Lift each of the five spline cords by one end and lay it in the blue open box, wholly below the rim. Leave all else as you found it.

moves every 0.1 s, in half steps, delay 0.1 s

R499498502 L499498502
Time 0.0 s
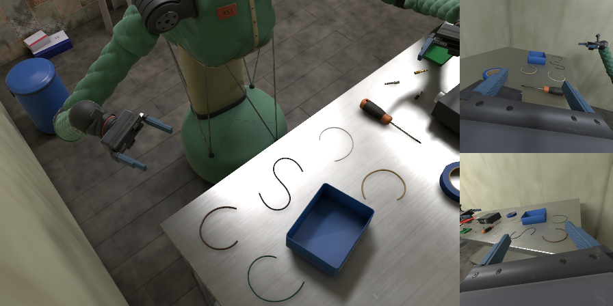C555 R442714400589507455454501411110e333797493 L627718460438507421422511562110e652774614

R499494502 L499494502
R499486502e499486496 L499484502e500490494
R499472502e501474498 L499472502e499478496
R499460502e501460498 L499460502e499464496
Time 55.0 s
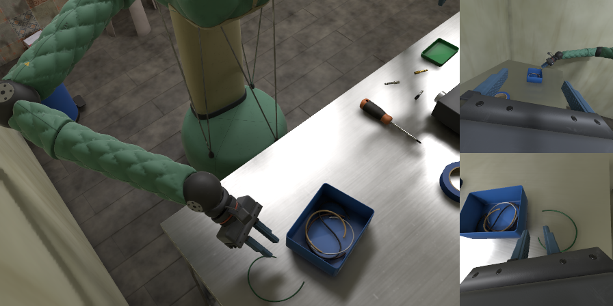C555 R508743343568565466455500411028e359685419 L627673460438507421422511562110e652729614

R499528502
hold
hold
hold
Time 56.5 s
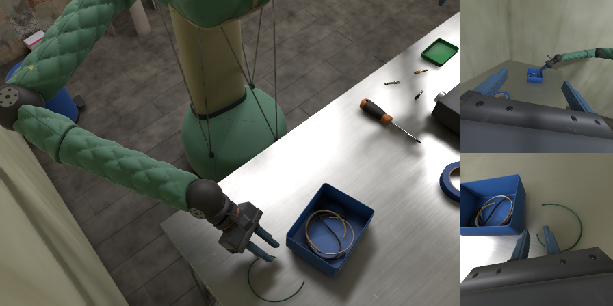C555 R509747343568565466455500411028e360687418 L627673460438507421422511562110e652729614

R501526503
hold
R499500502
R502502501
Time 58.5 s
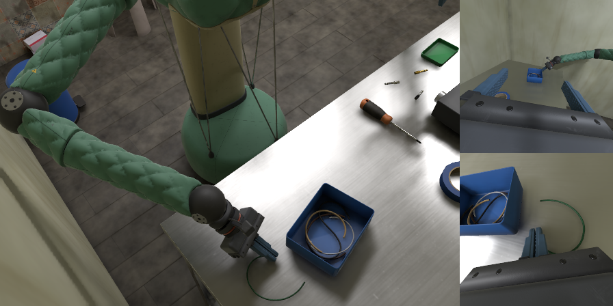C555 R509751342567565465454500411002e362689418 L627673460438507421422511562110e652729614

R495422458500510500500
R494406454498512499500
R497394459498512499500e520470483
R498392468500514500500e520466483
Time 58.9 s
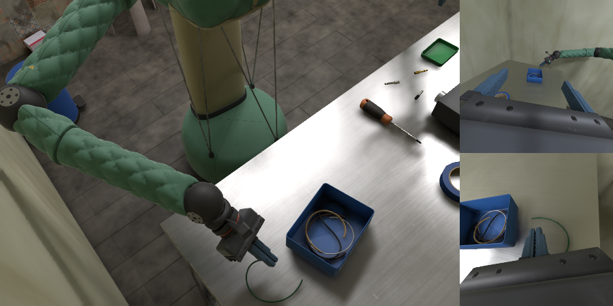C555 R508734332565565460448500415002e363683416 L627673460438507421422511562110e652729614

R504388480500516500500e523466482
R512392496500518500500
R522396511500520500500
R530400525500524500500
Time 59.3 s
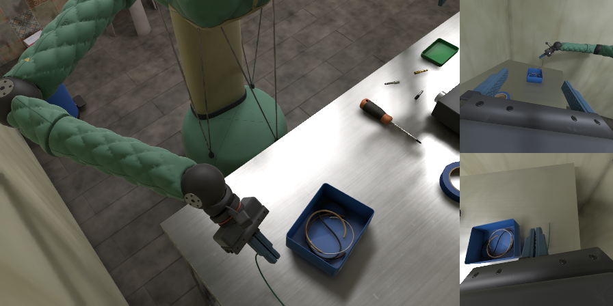C555 R509714329561565454439500420002e364678415 L627673460438507421422511562110e652729614

R543408537498528499500
R554422547498530499500
R566438555500534500500e577484464
R573450560500536500500e595484460
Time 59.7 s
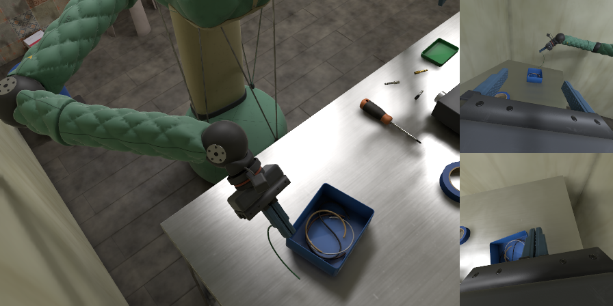C555 R518696335551565443426500433001e372674411 L627673460438507421422511562110e652729614

R574462562499536502500e604486460
R574472562499536502500
R564478555500532500500
R552486547500526500500
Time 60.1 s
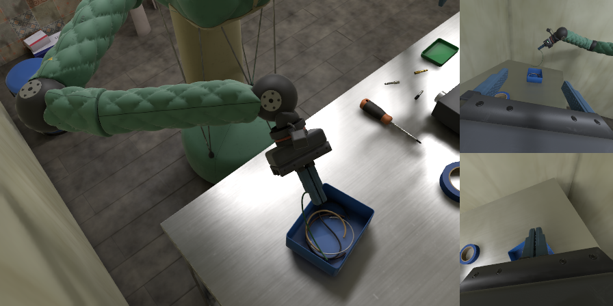C555 R533688347535565432411500454001e390670403 L628673460438507422422511562110e652729614

R536488533500518500500
R524490523500512500500
R509494511 L496496501
hold
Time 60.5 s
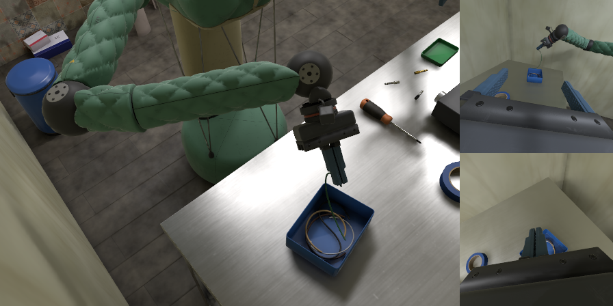C555 R542686355525565428405500468001e403670400 L628673460438507421422511562110e652728614

hold
hold
hold
hold
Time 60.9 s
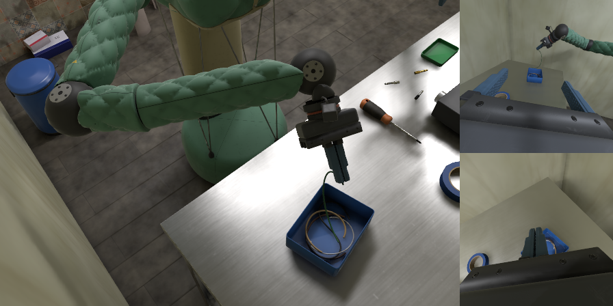C555 R543686355524565428405500468001e405670400 L628673460439507421422511562110e652729614

R494498500
R492498499
hold
L497496503
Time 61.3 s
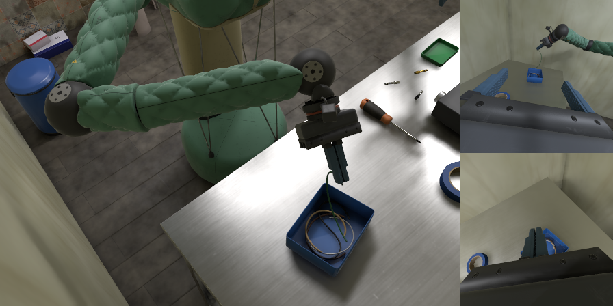C555 R543686355524565428405500468001e404670400 L628673460438507421422511562110e652729614

hold
hold
hold
hold
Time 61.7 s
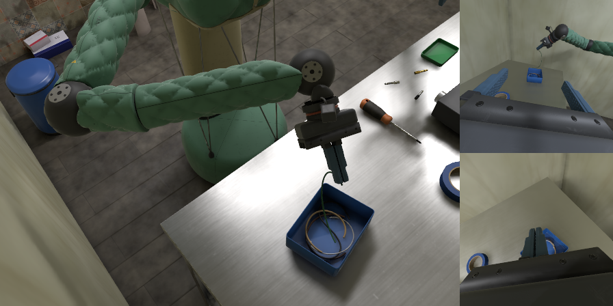C555 R542686355524565428405500468001e404670400 L628673460438507421422511562110e652729614

hold
hold
R496496501
hold
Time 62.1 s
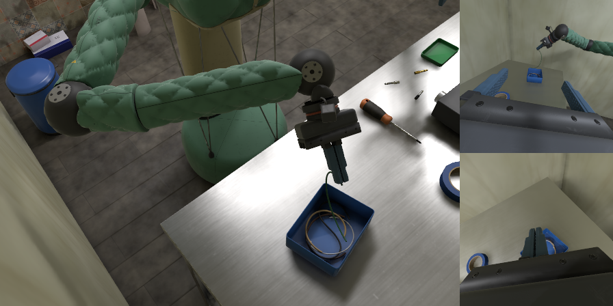C555 R542686355524565428405500468001e404670400 L628673460438507421422511562110e652729614

R494510498
R490538492
R484566486e491530503
R480586483e490538505
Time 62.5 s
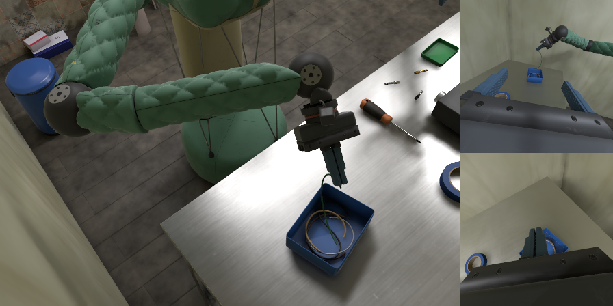C555 R542689354524565428405500468001e403671400 L628673460438507421422511562110e652729614

R487592487502502501500e499542504
R503592499504502501500e516544501
R520588509508500503500e532542498
R533580515509500503500e546538496
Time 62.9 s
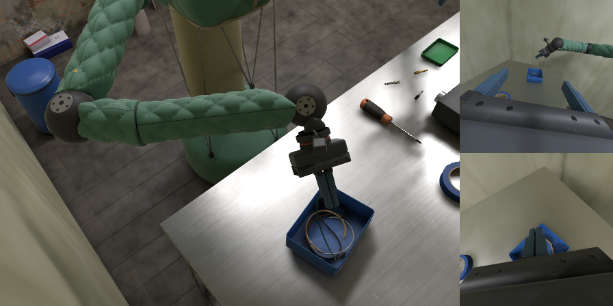C555 R540708352523566429405500469001e402679401 L627673460439507421422511562110e651728615

R538574519511500504500e550532495
R535574520511500504500
R532568519512500502500
R526566517509500503500
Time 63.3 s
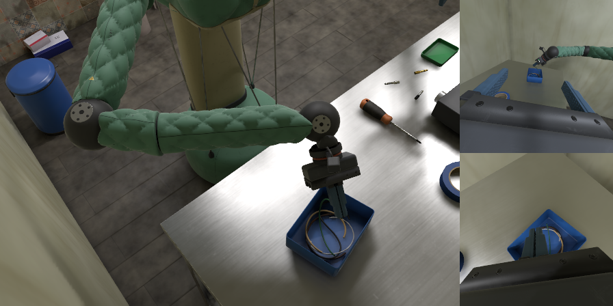C555 R548725355521572434405500469001e410685400 L628673460438507422422511562110e652728614

R524564516508500503500
R520560511506500502500
R516554509
R514550509504500501500e527522502
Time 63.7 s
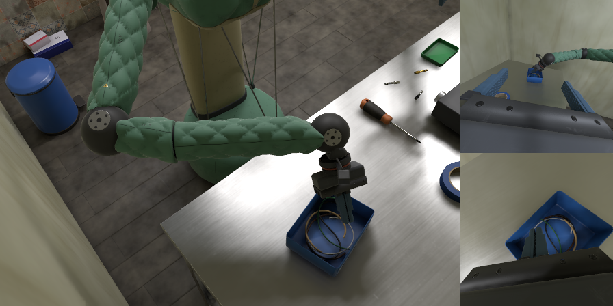C555 R553738358520576438405500469001e416692401 L628673460438507421422511562110e652728614

R508536507504500501513
R504516506
hold
hold
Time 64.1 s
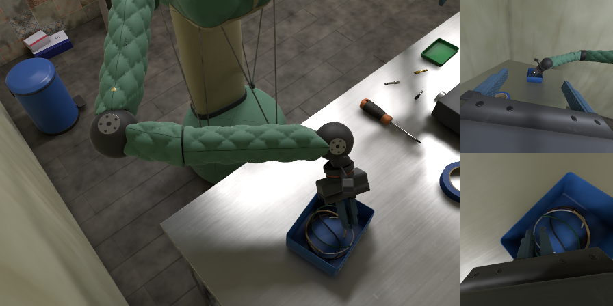C555 R556747359519578440405499469014e419695401 L628673460438507421422511562110e652728614

hold
hold
R498468499
R497438501
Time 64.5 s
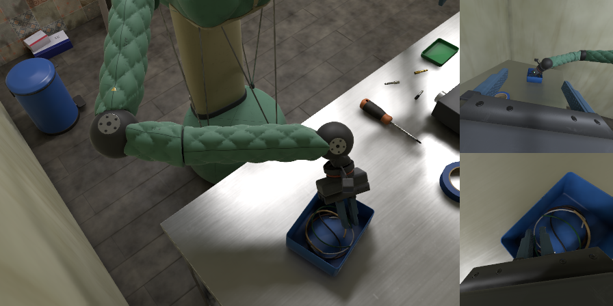C555 R556746359519578440405499469014e419695401 L628673460438507421422511562110e652728614

R494408504
R490398511498500499511
R479398527497500497500e487458494
R464408545494500498527
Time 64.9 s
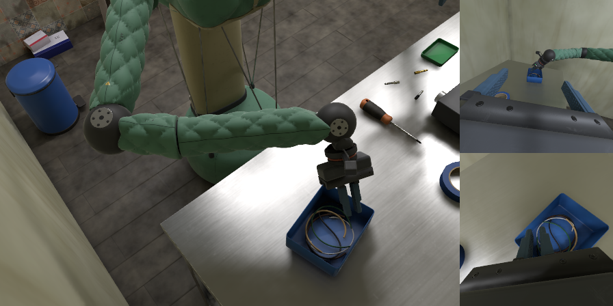C555 R554726362520577439405500469025e416686400 L628673460438507421422511562110e652728614

R450428563492500497500
R443444576489500496515
R438460581489500496500
R435462584489500496516e451492507
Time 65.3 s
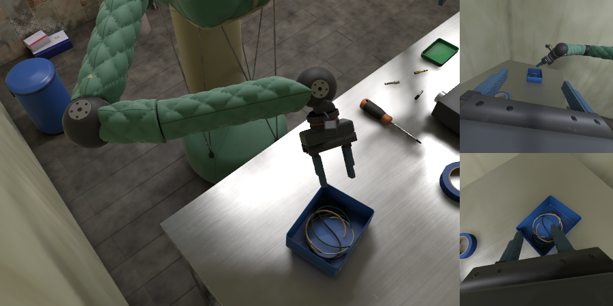C555 R545714374522572434405500469056e409682400 L628673460438507421422511562110e652728614

R434464586489500496500e453490508
R437466582489500496508e460490508
R450474568491500497500
R463480549
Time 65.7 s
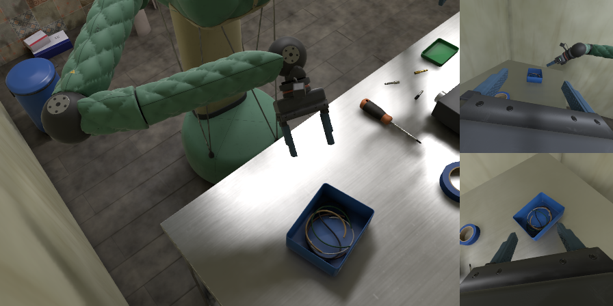C555 R533707391524566429405500468080e398680402 L628673460438507421422511562110e652728614

R479488525498502499500
R493496508
hold
R497498501
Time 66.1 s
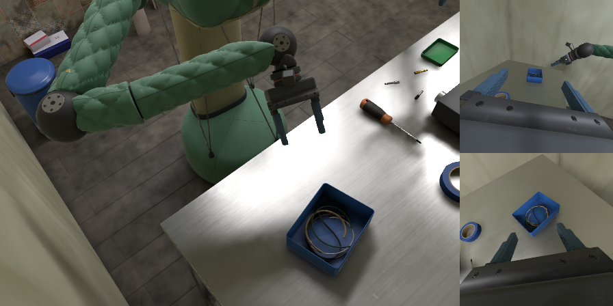C555 R529705396524564427405500469080e395679403 L628673460438507421422511562110e652729614

hold
hold
hold
hold
hold
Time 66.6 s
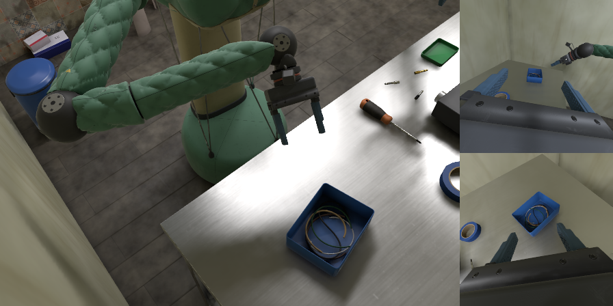C555 R529705396524565427405500469080e395679403 L628673460438507421422511562110e652728614

hold
R497496503
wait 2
R497498501
hold
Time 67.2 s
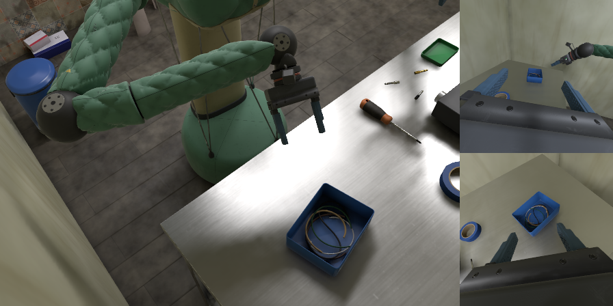C555 R529705396524565427405500469080e395679403 L628673460438507421422511562110e652728614

hold
hold
hold
hold
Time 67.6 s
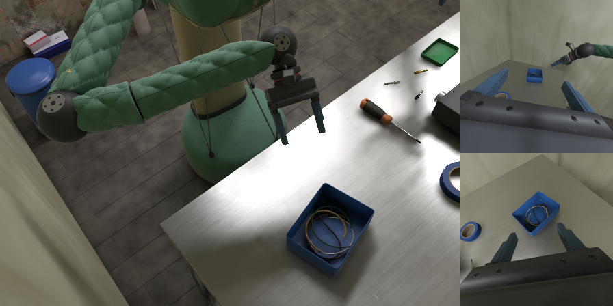C555 R529705396524565427405500469080e395679403 L628673460438507421422511562110e652728614

hold
hold
hold
hold
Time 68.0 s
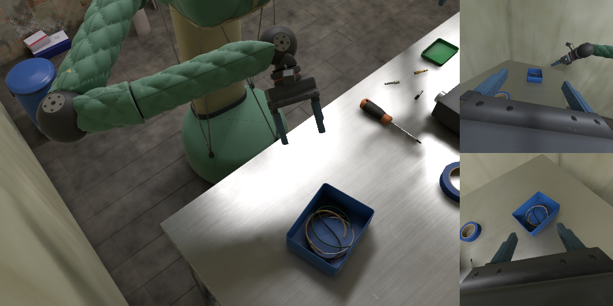C555 R529705396524565427405500469080e395679403 L628673460438507421422511562110e652728614

done
